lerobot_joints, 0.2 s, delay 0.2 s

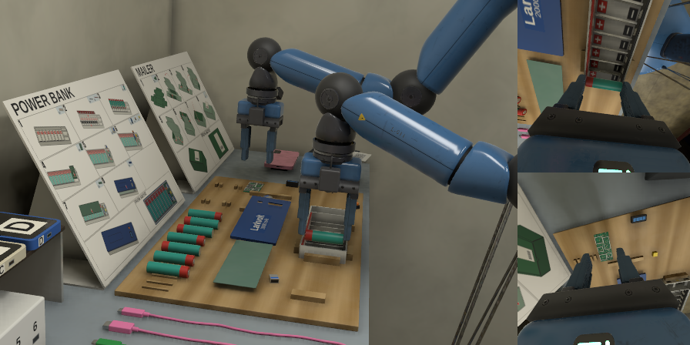R joints 5 23 82 0 -105 -92, 570 -258 83, 0 0 -100, -100 6 0, 46. L joints -21 -2 112 0 -110 111, 392 94 63, 0 0 -100, -100 0 0, 64. Torso joints 733. Base. Camera 359 1089 435, 14 -95 -28, -98 -17 7
{"right_j1.pos": 5.0, "right_j2.pos": 23.0, "right_j3.pos": 82.4, "right_j4.pos": 0.0, "right_j5.pos": -105.4, "right_j6.pos": -91.8, "right_grip.pos": 49, "left_j1.pos": -21.3, "left_j2.pos": -2.3, "left_j3.pos": 112.1, "left_j4.pos": 0.1, "left_j5.pos": -109.8, "left_j6.pos": 111.4, "left_grip.pos": 68, "t1.pos": 733.4, "forward.pos": 0.0, "left.pos": 0.0, "turn_left.pos": 0.0}

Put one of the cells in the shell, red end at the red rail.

{"right_j1.pos": 5.0, "right_j2.pos": 23.0, "right_j3.pos": 82.4, "right_j4.pos": 0.0, "right_j5.pos": -105.4, "right_j6.pos": -91.8, "right_grip.pos": 49, "left_j1.pos": -21.2, "left_j2.pos": -2.3, "left_j3.pos": 111.9, "left_j4.pos": 0.1, "left_j5.pos": -109.4, "left_j6.pos": 111.4, "left_grip.pos": 64, "t1.pos": 733.4, "forward.pos": -0.1, "left.pos": 0.0, "turn_left.pos": 0.0}
